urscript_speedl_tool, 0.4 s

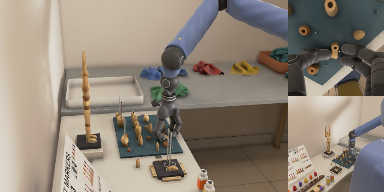R 109 708 1220, -1 100 1, 68 0 73, 20, tips 0 -22 158, 15 21 160, -15 21 159. Camera 709, 1 39 92, 100 -2 0

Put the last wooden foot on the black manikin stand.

speedl(in_tool([0.000, -0.001, 0.001, 0.00, 0.00, 0.00]), a=5)
rq_move(238)
set_thumb([0.000, 0.010, 0.000])
set_index([0.000, -0.016, -0.001])
set_middle([0.000, -0.014, 0.001])
